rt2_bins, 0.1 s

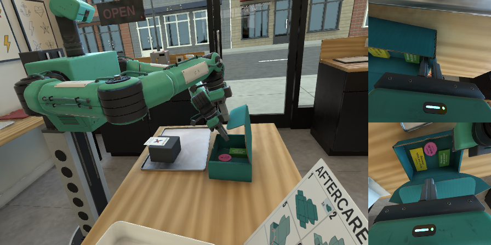R 667 -24 211, 26 0 -97, 2 100 0, 0. L 653 104 60, 50 -1 -86, 2 100 0, 9. Base. Camera 738 -801 525, -27 88 -38, 96 25 -11

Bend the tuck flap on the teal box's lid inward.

0 129 128 139 128 128 128 255 128 128 128 128 128 128 240 128 128 128
